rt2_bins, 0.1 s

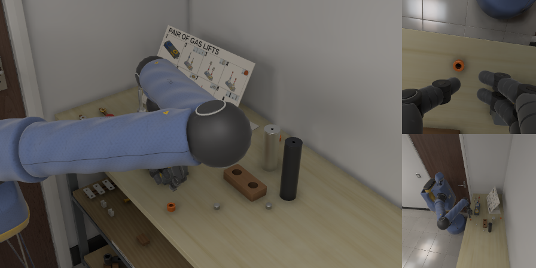R 525 -289 90, 6 3 -100, -2 100 3, 26, tips 0 -25 176, 15 24 178, -15 24 177. Base. Camera -179 -1323 1114, 51 64 -57, 78 -62 0

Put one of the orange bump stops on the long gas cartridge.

0 127 123 121 128 130 125 212 128 124 129 128 131 129 128 131 129 128 128 128
